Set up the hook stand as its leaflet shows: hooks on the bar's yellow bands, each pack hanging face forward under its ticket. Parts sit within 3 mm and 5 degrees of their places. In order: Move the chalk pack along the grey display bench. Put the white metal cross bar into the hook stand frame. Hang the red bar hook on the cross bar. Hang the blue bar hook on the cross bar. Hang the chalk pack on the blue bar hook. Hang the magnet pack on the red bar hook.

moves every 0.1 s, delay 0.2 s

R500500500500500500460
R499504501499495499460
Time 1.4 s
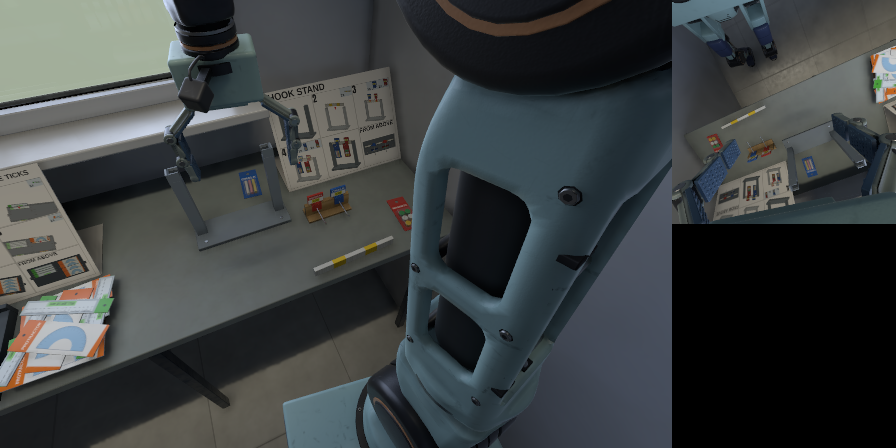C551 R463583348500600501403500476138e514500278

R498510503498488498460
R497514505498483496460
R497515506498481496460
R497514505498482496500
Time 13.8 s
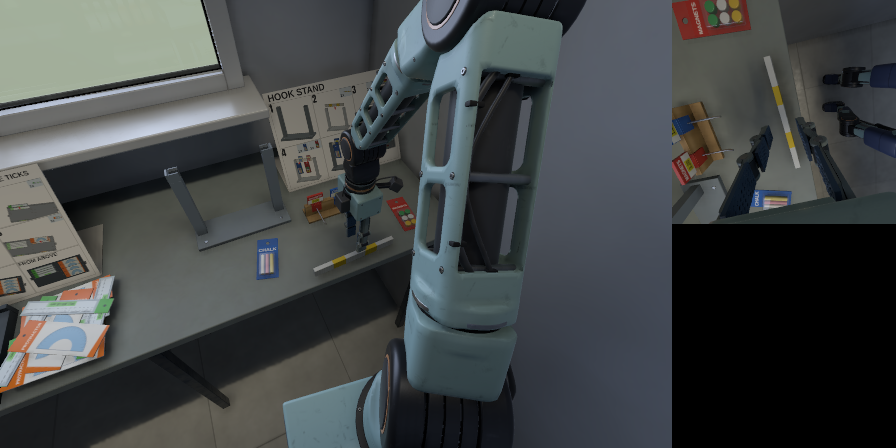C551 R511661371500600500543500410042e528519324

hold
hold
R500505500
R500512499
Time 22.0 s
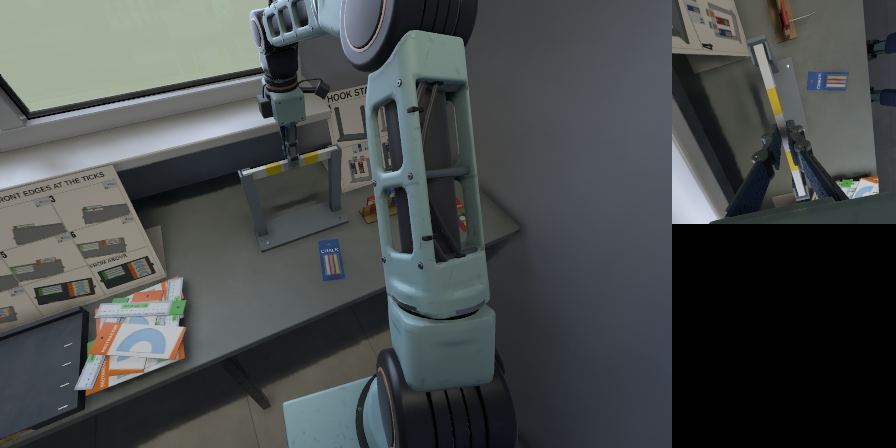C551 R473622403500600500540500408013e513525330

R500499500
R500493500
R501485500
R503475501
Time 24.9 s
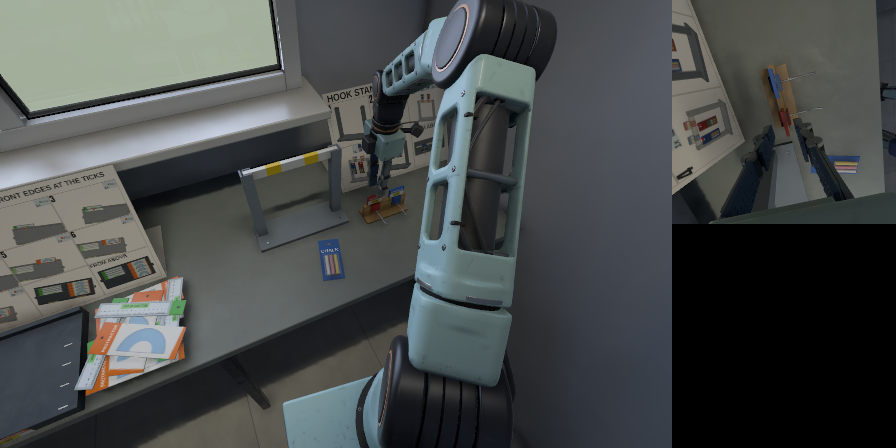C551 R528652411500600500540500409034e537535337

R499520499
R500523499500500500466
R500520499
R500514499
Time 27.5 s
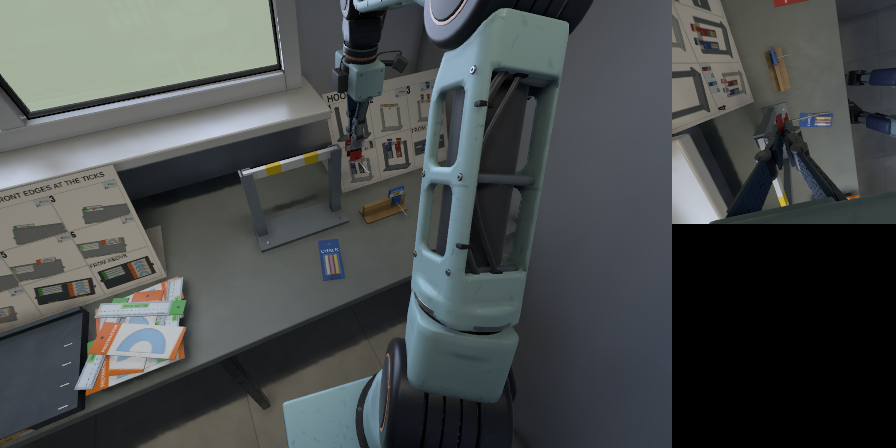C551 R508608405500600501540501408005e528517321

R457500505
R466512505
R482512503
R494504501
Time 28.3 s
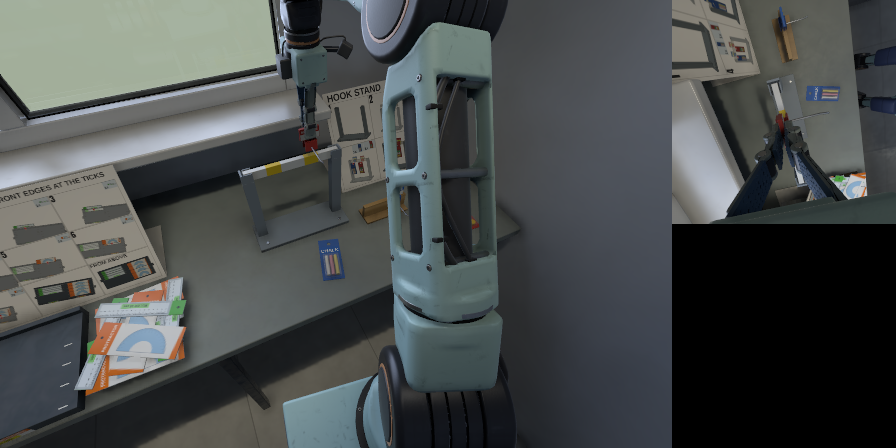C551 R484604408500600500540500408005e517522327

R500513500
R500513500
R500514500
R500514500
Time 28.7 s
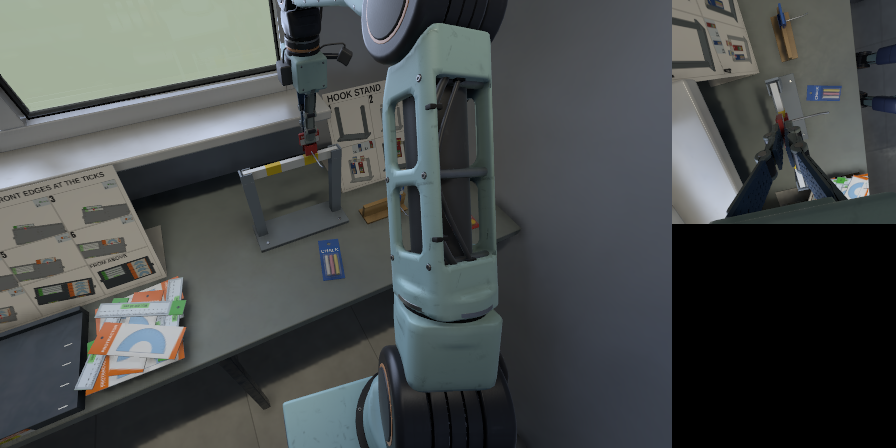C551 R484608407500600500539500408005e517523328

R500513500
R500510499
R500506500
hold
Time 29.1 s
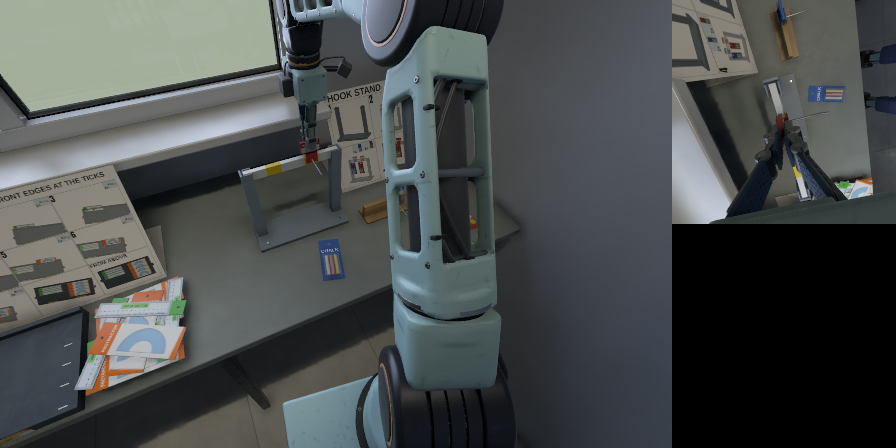C551 R484614407500600500539500408005e517524329

hold
R501501500500500500526
hold
hold
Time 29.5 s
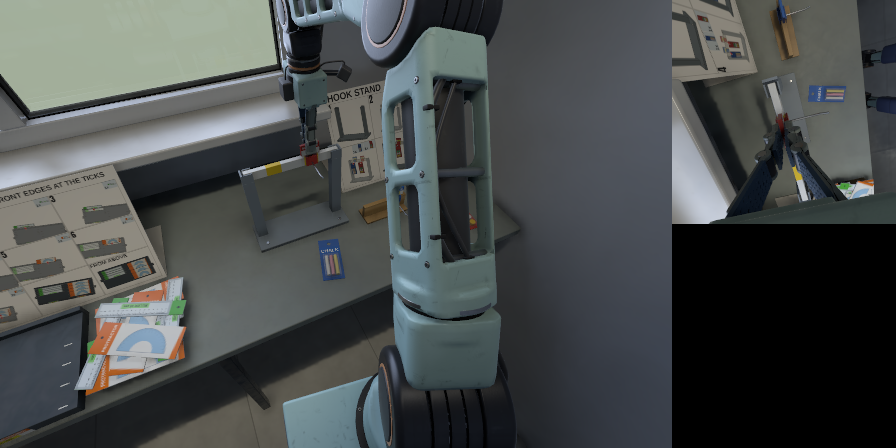C551 R484615408499600500539501408005e517524329

hold
hold
hold
R500497500
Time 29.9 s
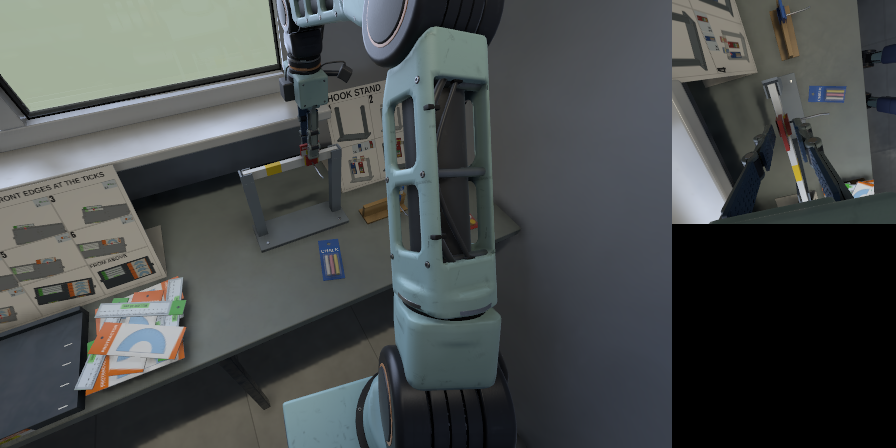C551 R484616407499600500539501408032e518524329

R500491500
R500482500
R500474500
R510477502500500500503
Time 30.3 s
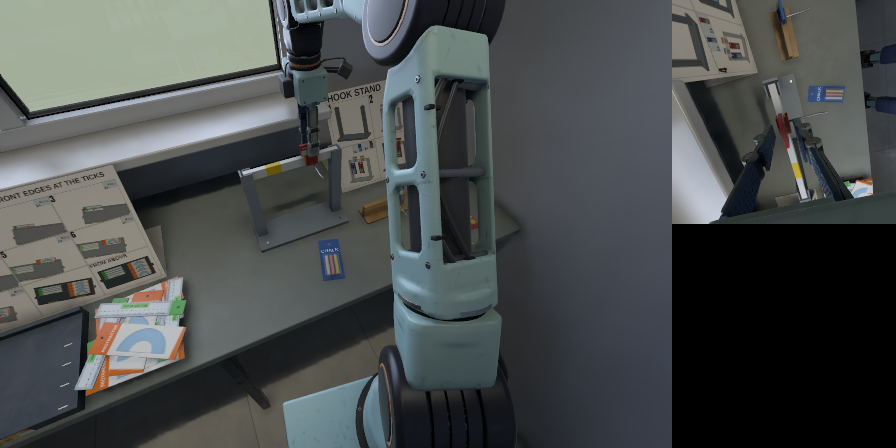C551 R484613407499600500539501408032e517524329

R527491507500500500503
R542504511
R548510512
R547514511
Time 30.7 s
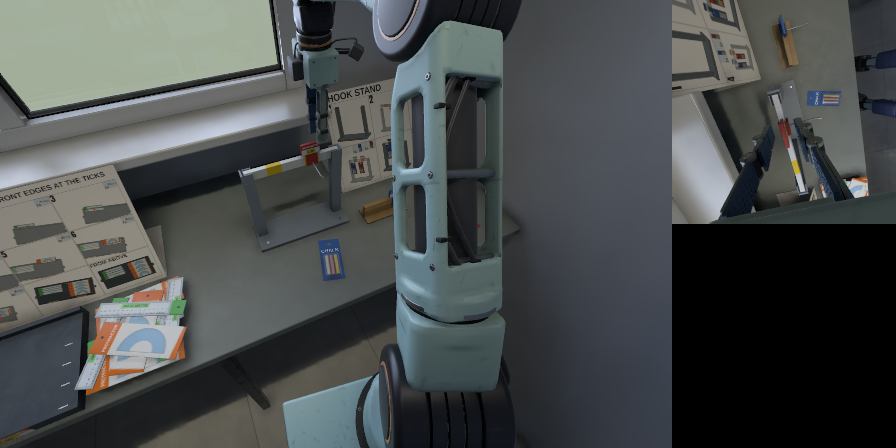C551 R492606409500600501539501408035e520522327

R545518510
R544523510
R542528509
R539531507
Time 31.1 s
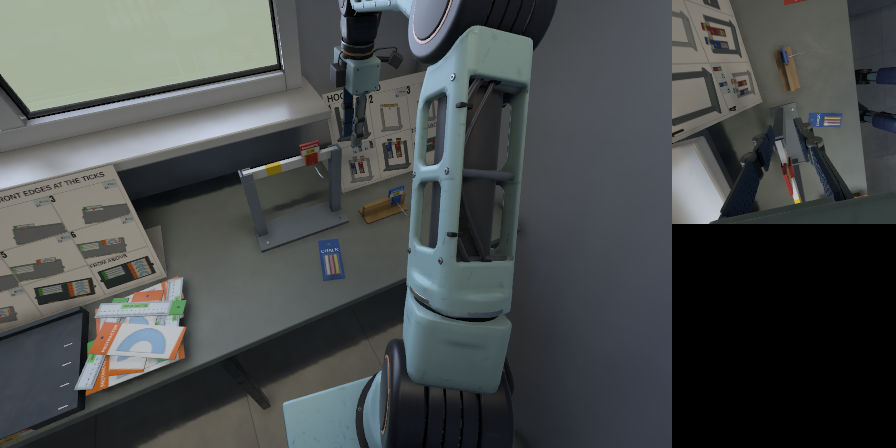C551 R512613413499600500539500408035e528524329

R538534506
R537535505500499499500
R536537505
R532538505
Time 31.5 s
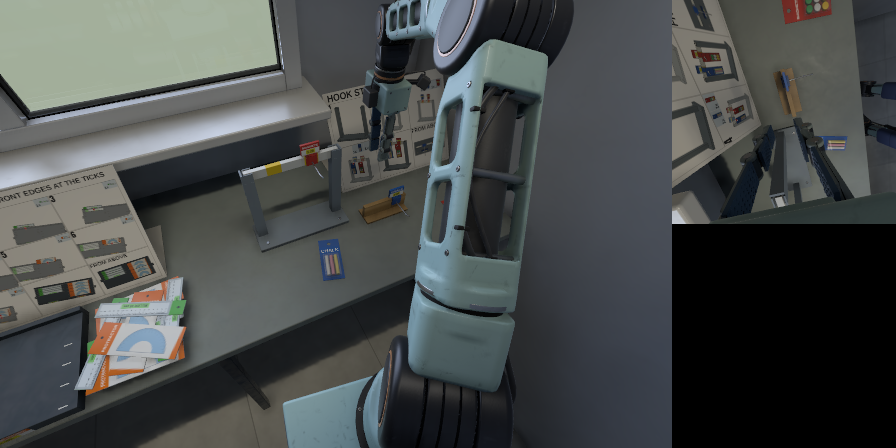C551 R529627416499600500540500408035e536529333

R530539504501500500500
R522537503
R511534501
R503525500
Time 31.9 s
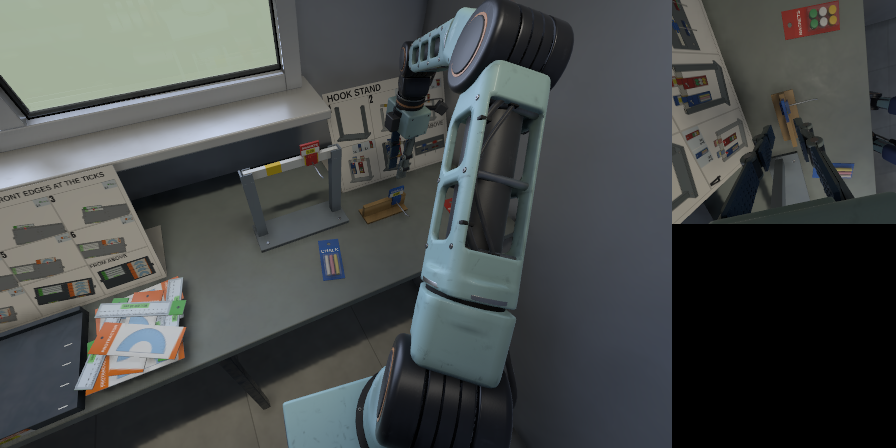C551 R543643418500600500540500409035e542537337

R500511500
hold
hold
hold
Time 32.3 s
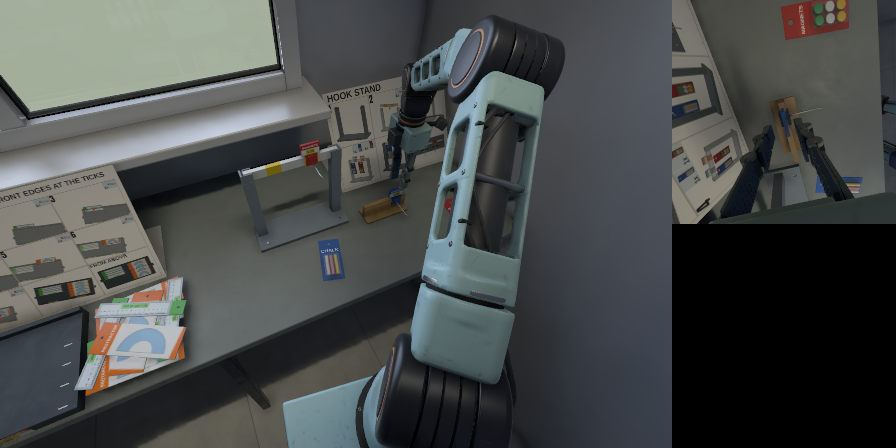C551 R544652418500600500540500409035e544542340

hold
R500505500
R500511499
R500519498
R499522499500500500465
R499520499
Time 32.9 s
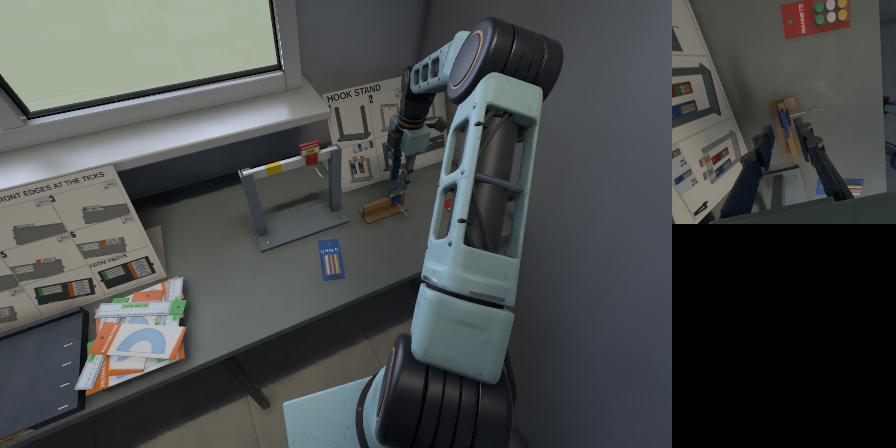C551 R544654418500600500540500409035e545543341

R500513500
R500506500
R500502500
hold
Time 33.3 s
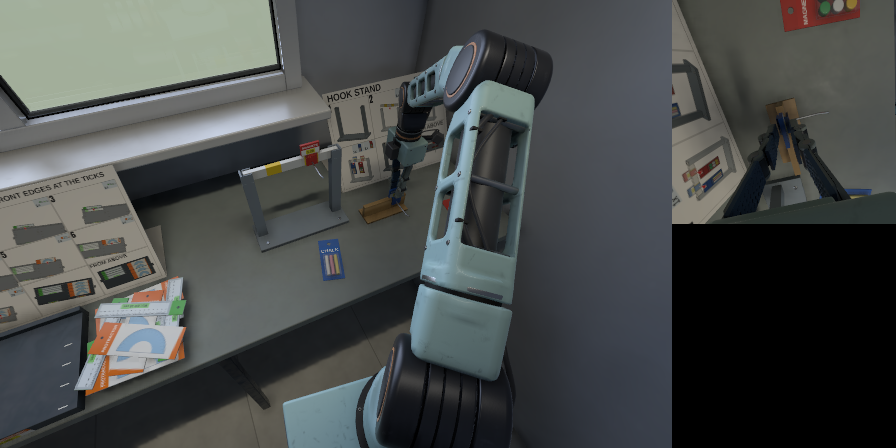C551 R544662417500600500540500409013e545546343

hold
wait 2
R500494500
R500487500
R500477500
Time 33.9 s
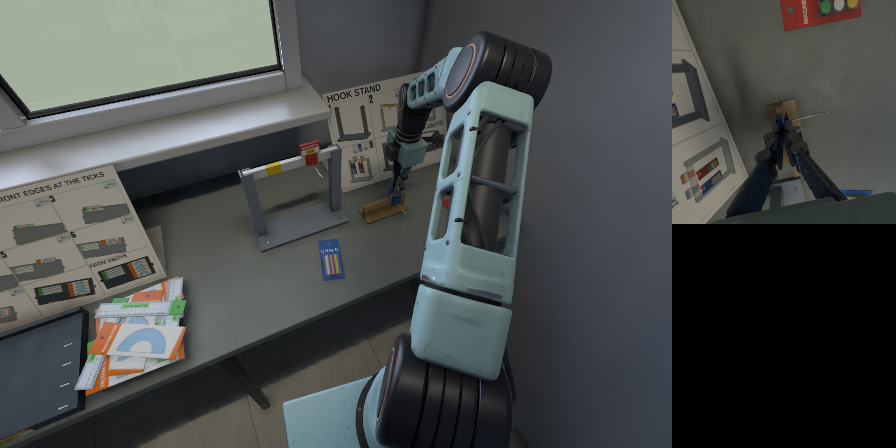C551 R544663417500600500540500409005e545547343

R499470499
R491465496
R482463492
R473462488
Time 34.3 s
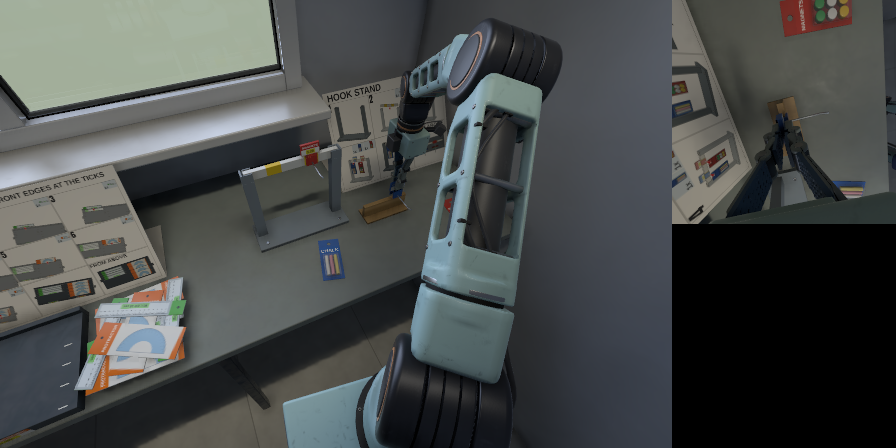C551 R544654417500600500540501409005e544542340

R469461485
R467461485
R467461485
R467462485
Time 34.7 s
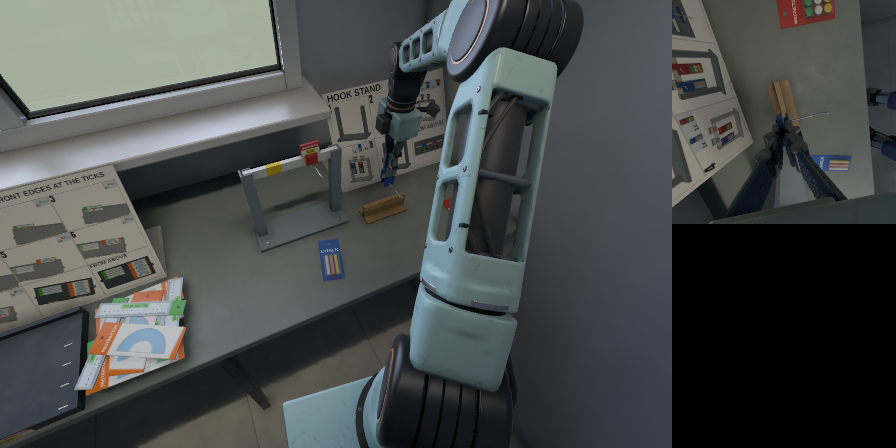C551 R534638413500600501540501409005e539530333

R467463485
R464465485
R462467485
R460470485
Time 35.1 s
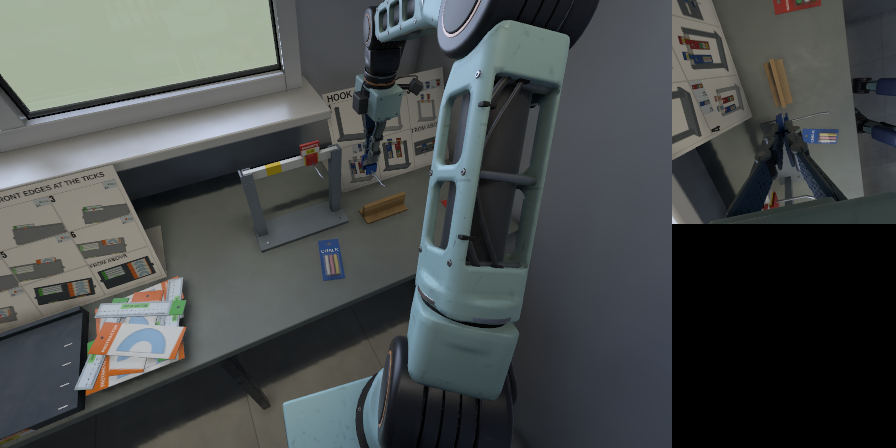C551 R519621406500600501540501409005e532521325

R459473485
R457476485
R455477485
R454482488
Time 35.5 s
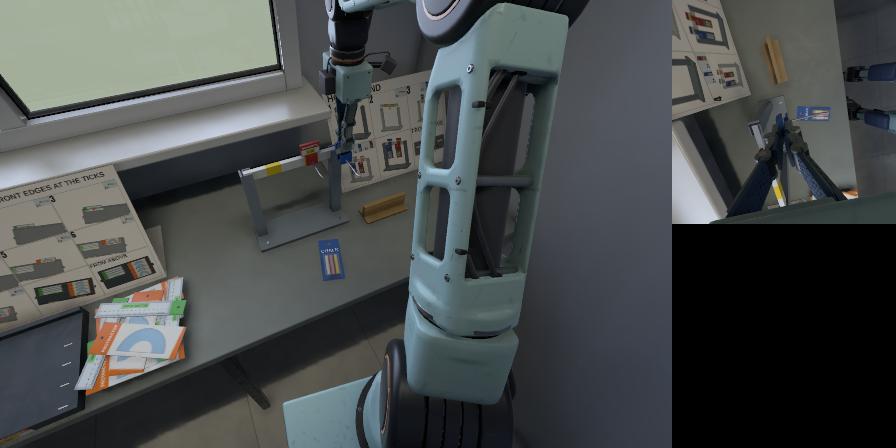C551 R502608400500600501540500408005e526515319

R453488494
R451497500
R451504504
R457511505
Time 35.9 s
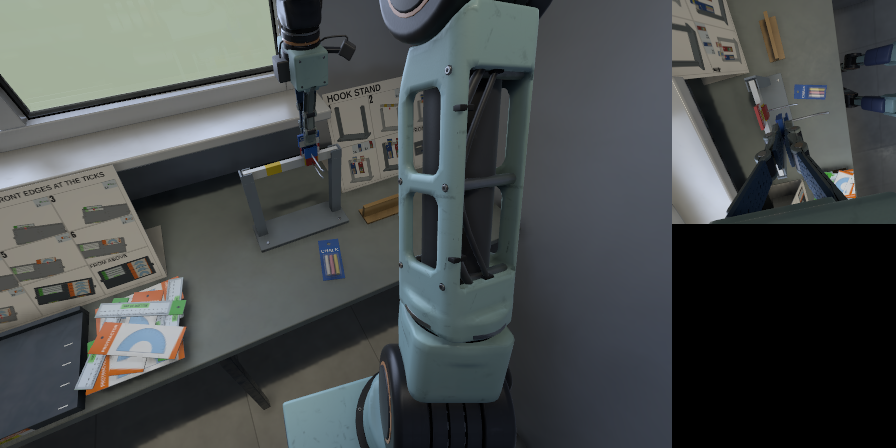C551 R482600396500600500540500408005e518514317

R467515505
R482510503
hold
hold
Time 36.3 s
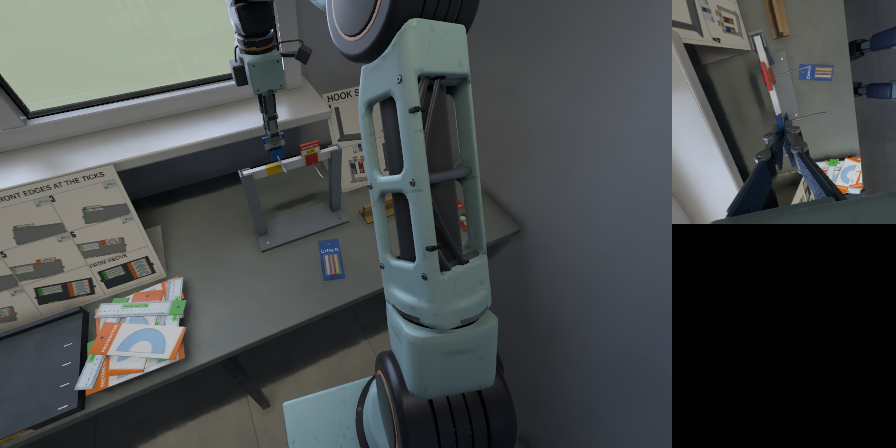C551 R464604398500600500540500408005e509521324

R501500500
R500502500500501500500
R499506500
R499511500
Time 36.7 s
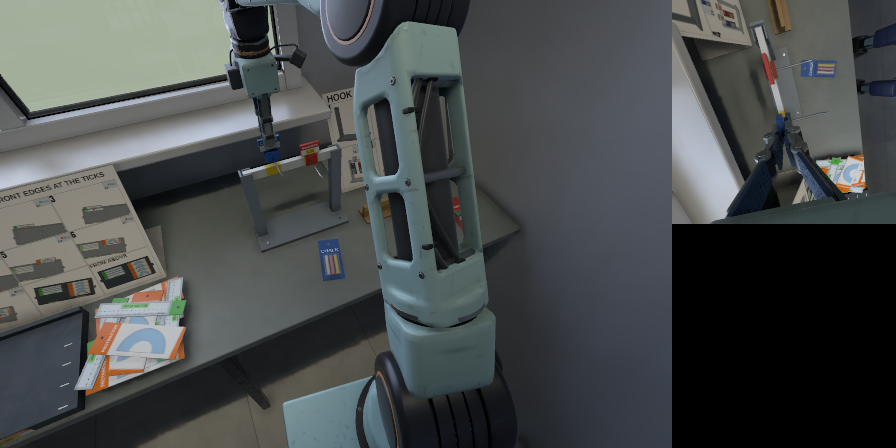C551 R462604398499600500540501408005e509521325

R500513500
R500513500
R501513500
R500514501501500501500
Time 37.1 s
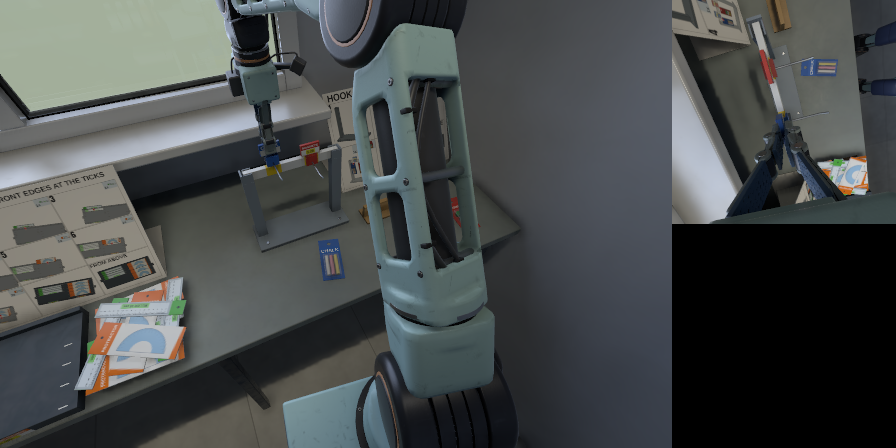C551 R462608398500600500540501408005e508522325

R500513500
R500510500500500500500
R500505500
R500502500
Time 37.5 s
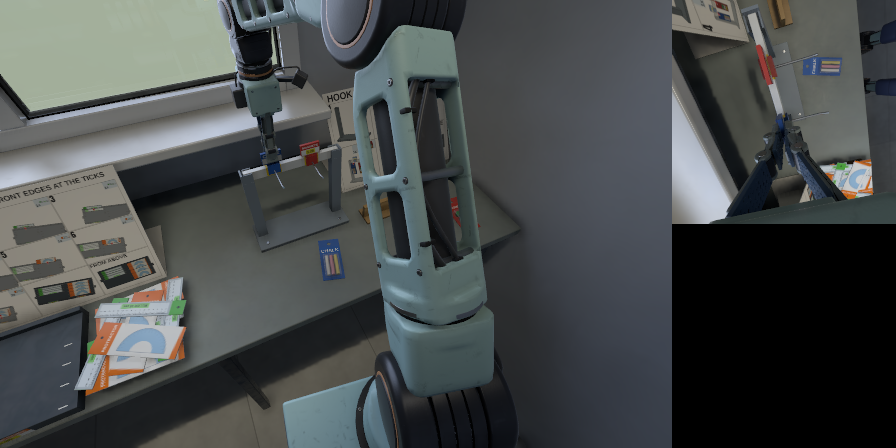C551 R462614398499600501539501408005e509522326

hold
hold
R500502500500500500526
hold
hold
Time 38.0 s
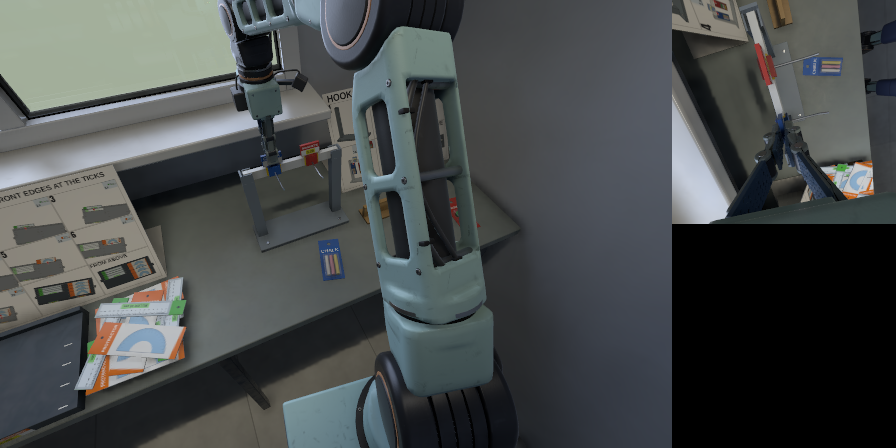C551 R462615398499600501539501408005e508523327

hold
hold
hold
R500496500
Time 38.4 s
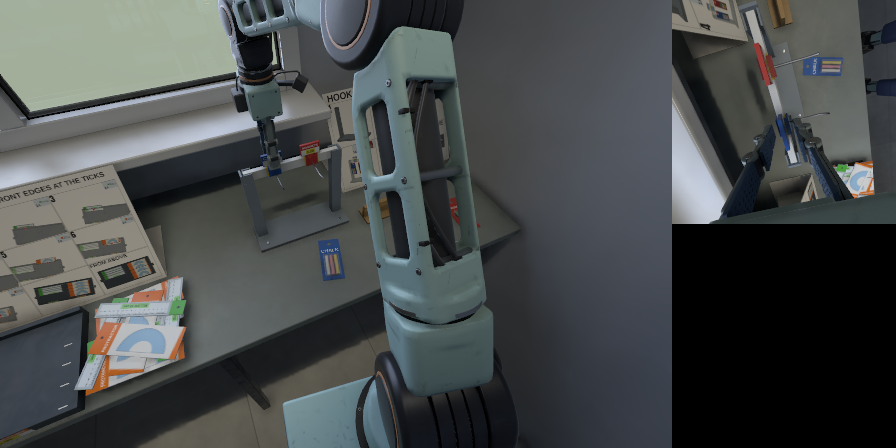C551 R462616398499600501539501408032e508523327

R500489500
R500480499
R500472497
R500473486501500497500
R500482467502501493500
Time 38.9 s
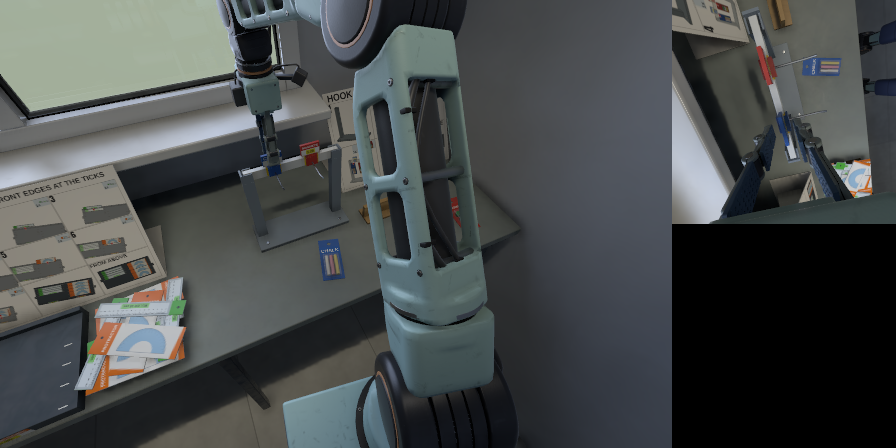C551 R462611398499600501539501408032e509522325

R500492453504502490500
R500500451505503489500
R501512458504503488500
R502525464504505486500
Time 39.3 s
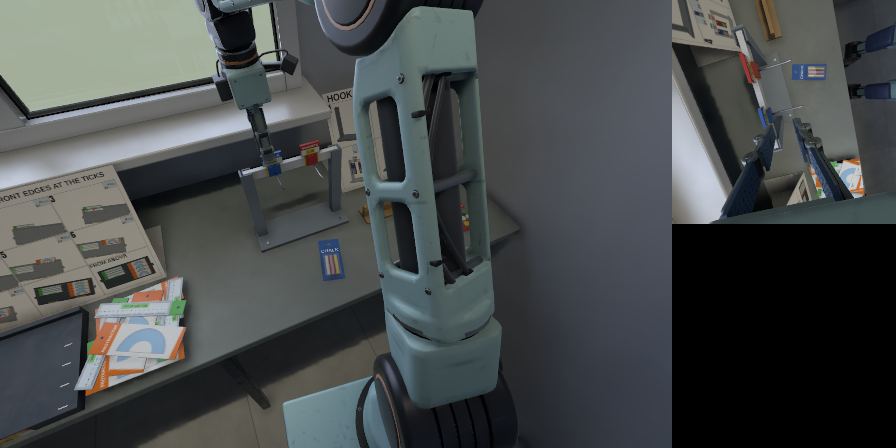C551 R462603386508600505538501408032e508513314

R502536470505506485500
R502544474505506484500
R504548477504507483500e470519516
R507549480504507483500
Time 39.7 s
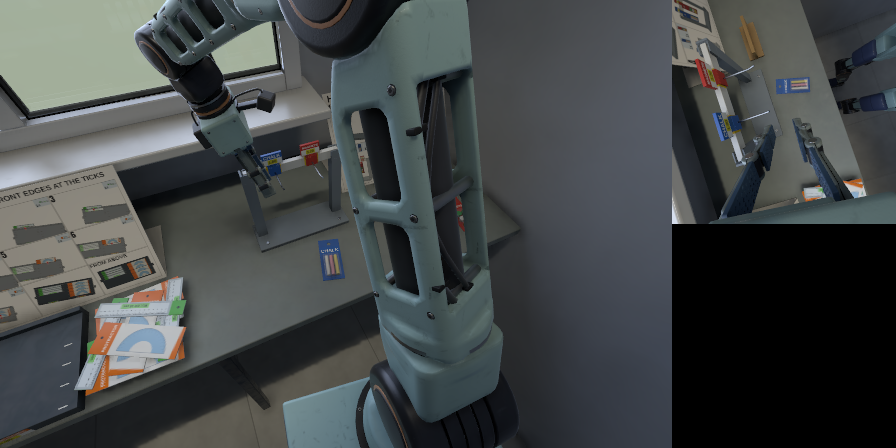C551 R462612370527596511532502405032e501511307

R510548486504506485500
R513548491504505485500
R517549496503505485500
R519548501503504486500
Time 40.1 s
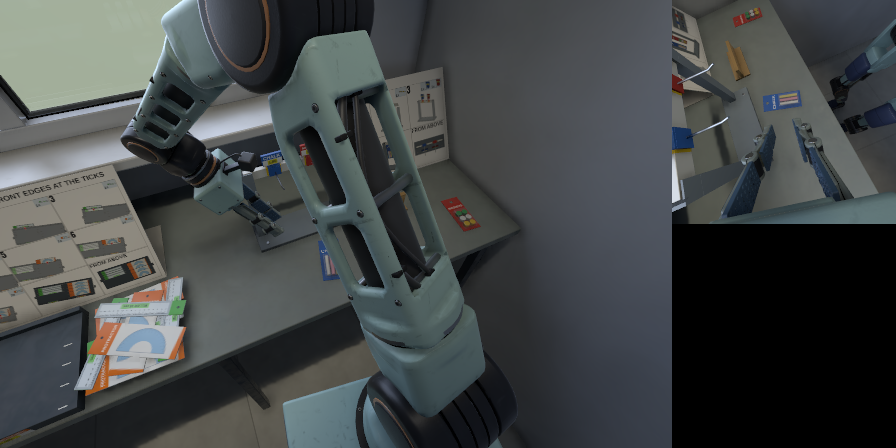C551 R465633361551585512523501403032e487520314

R523547504503504487540
R525547505502503489540
R525541506501502492540
R525531505501501496540
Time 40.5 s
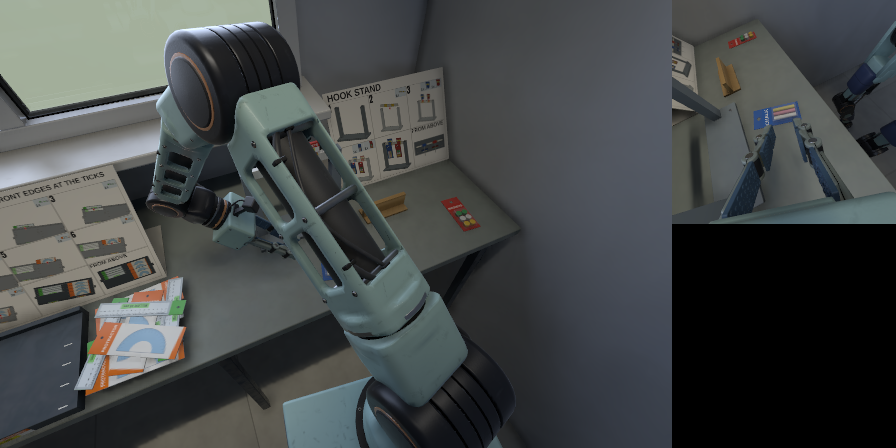C551 R473654361569571511516500401032e473538323

R519519503501500499539
R510508501
hold
hold
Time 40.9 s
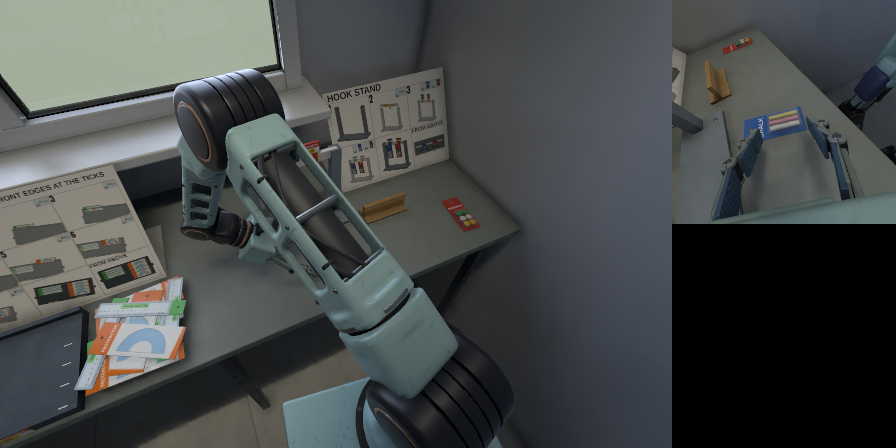C551 R483668362575565510513500401081e469549328

hold
hold
R503503501
R508507502
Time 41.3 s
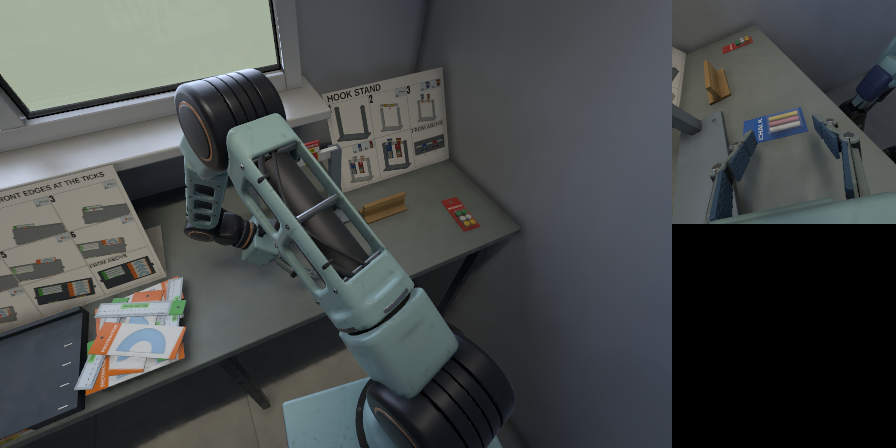C551 R484669363575565511514500401092e469549328

R515512503
R518515504500501500473
R515513504
R511509502
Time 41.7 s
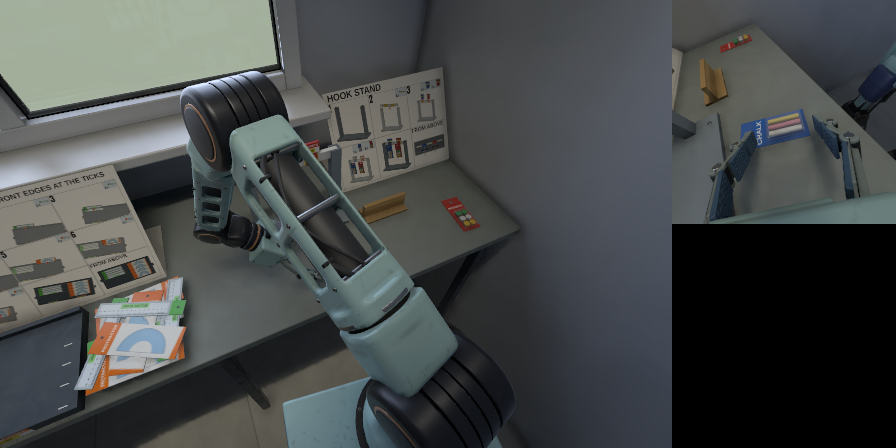C551 R488673363575565510514500401092e470550329

R505504500
hold
hold
R500500500
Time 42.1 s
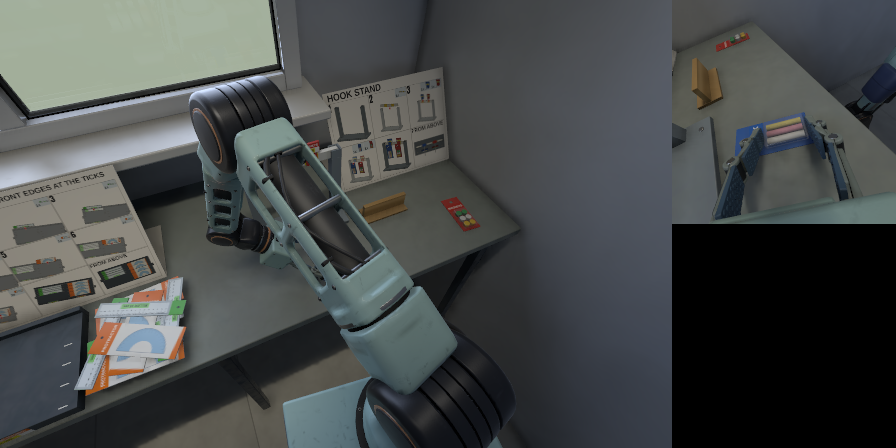C551 R492676364575565510513500401068e471552331

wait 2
R495495500
R490489499
R484483497503499501500
R481479496506499501500
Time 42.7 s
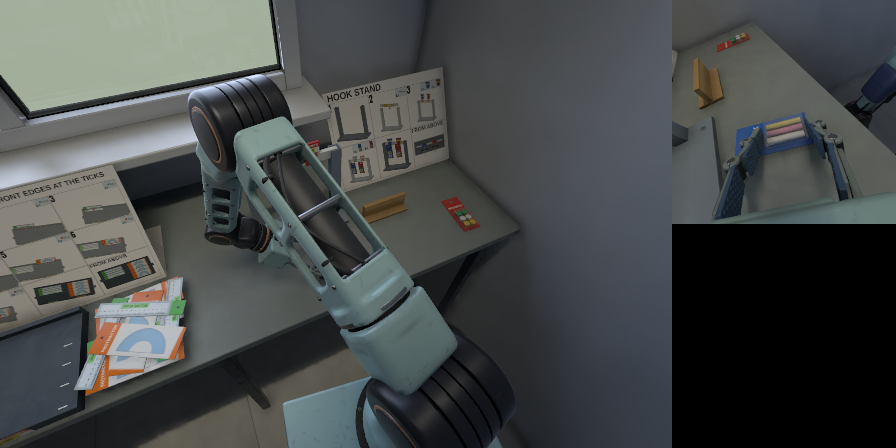C551 R491674364575565510513500401068e471552331

R480476496512498502500
R482476496516497502500
R484478496518497502500
R484479497518497503500e491484475
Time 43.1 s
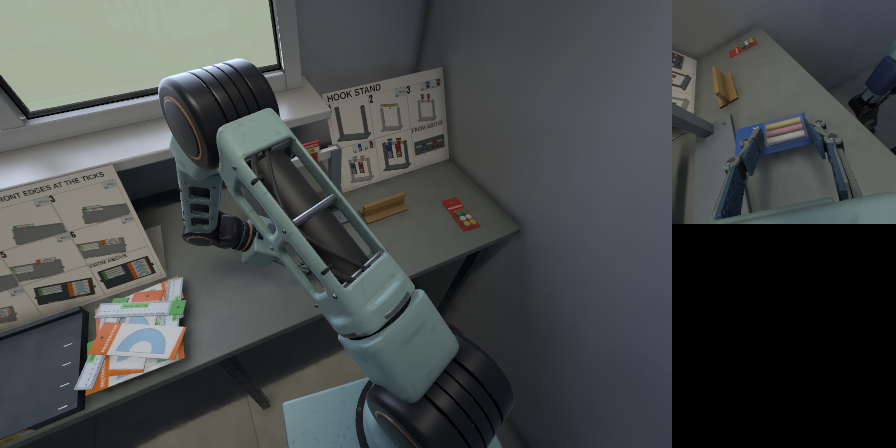C551 R483665363573565520515514402068e468545324

R486482497518497503500
R489485497518497503500
R491489498518497504500
R494492499518497504500
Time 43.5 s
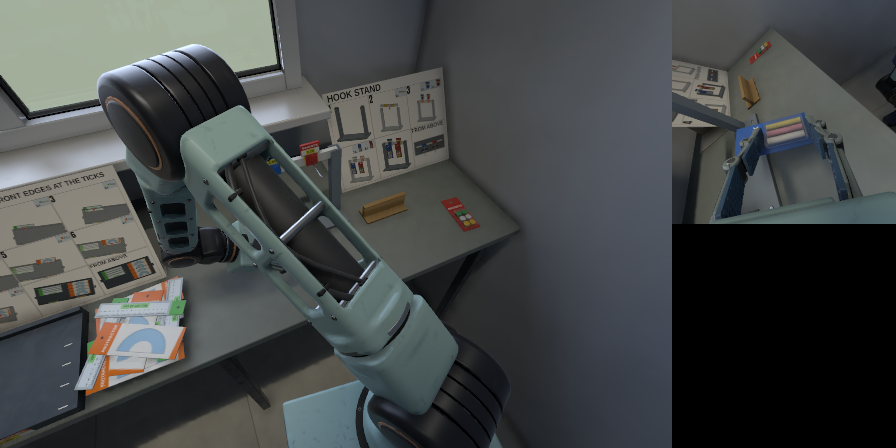C551 R476657361569560541518540410068e464538313

R497495499518497504500
R498497499518497504500
R499498500518497505500
R499498500518496505500
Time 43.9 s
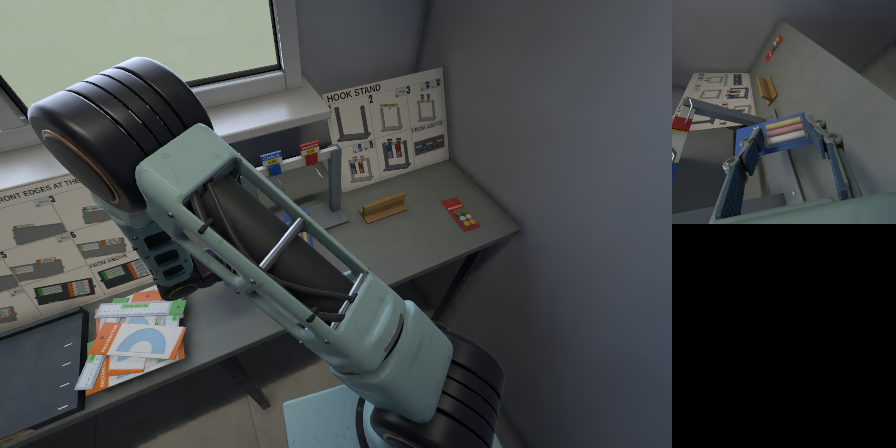C551 R474654361563550559519564425068e458537303

R499497500518496505500
R498496501518497505500
R498495502518497506500
R499494502517497506500
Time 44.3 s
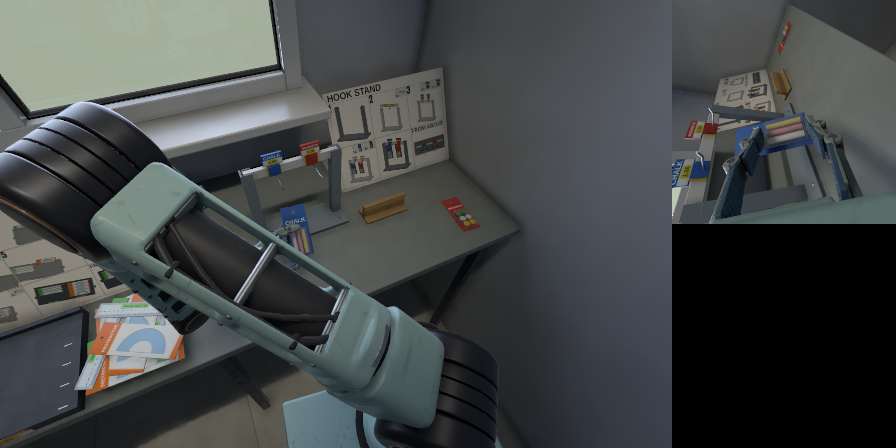C551 R474653361556537574517583446068e451541295

R499493502517497506500
R499493503517497506500
R499492504518497507500
R499491504518497507500
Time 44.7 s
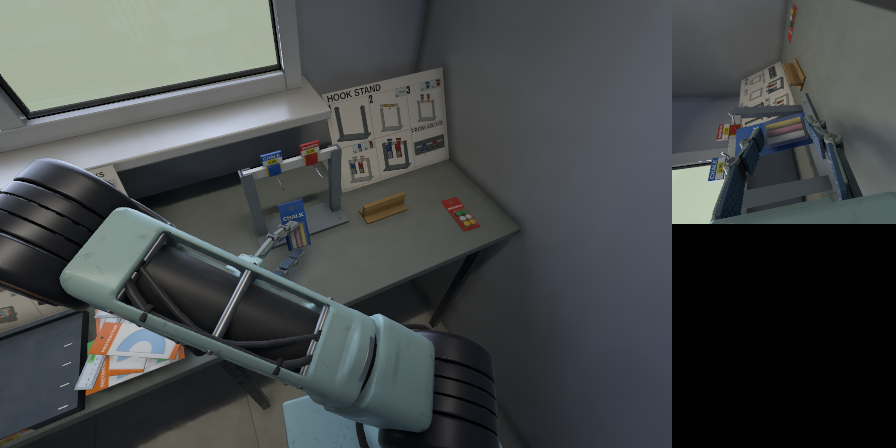C551 R473650362550521584511595470068e444548288

R498490504517496507500e490521492
R498491506516496507500
R496493512513498505500
R492495517508499503500
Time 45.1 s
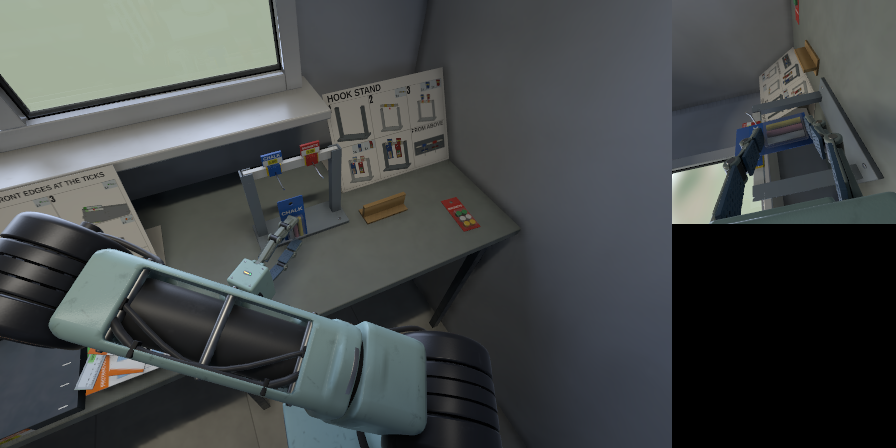C551 R473646364545503589501600496068e439557283

R494498513504499502500
hold
hold
hold
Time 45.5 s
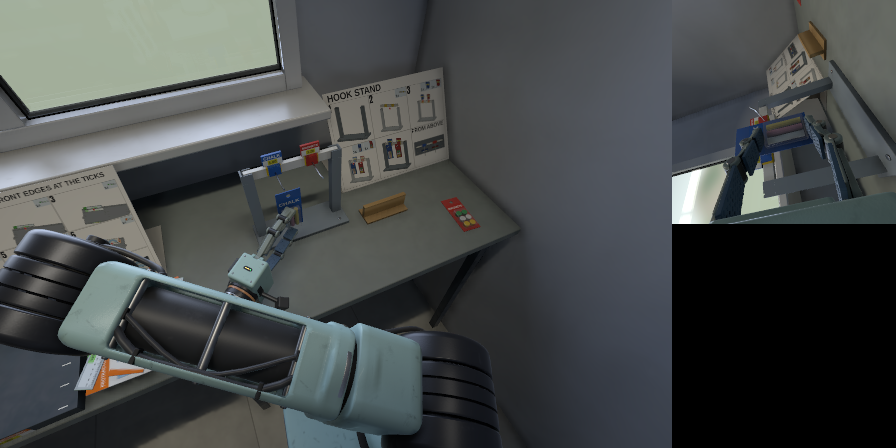C551 R471645369543495590497600508068e437563284

R497500503499500500500
R495499507
R495499509499500500500
R495500508
